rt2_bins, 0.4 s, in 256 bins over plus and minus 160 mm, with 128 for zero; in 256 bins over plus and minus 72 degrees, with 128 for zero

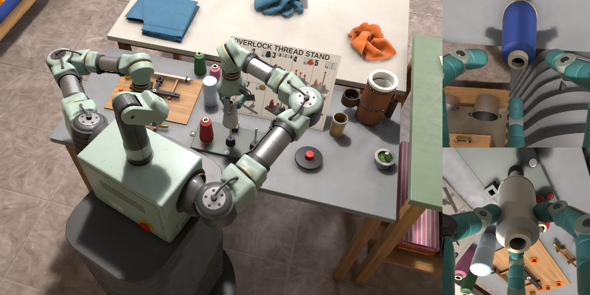R 453 -3 227, 0 0 -100, -71 70 0, 37, tips 0 -26 146, 24 14 146, -23 14 146. L 278 262 135, -25 -5 -97, 75 -64 -16, 66, tips 0 41 147, 36 -20 146, -35 -21 146. Base. Camera -373 -507 1321, 49 32 -81, 54 -84 -1

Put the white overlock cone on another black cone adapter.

0 129 128 84 128 128 128 214 128 128 128 128 128 128 128 128 128 128 128 128 128 128 128 137 128 128 128 128 128 128 128 128 128 128 128 128
